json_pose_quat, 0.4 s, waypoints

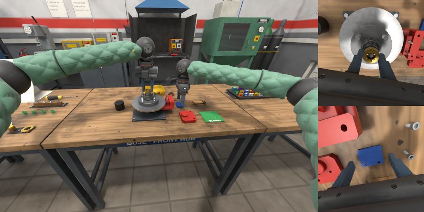R 798 -217 43, 0 0 -100, 100 0 0, 78. L 754 -9 148, 0 0 -100, -23 -97 0, 35. Base. Head -6 31. Camera 153 -11 410, 85 -9 -53, -10 -99 0
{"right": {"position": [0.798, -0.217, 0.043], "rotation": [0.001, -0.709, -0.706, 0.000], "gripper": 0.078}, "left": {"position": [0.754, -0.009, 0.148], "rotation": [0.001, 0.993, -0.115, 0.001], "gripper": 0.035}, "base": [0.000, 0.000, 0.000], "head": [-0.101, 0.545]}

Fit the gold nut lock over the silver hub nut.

{"left": {"position": [0.754, -0.009, 0.138], "gripper": 0.025}}
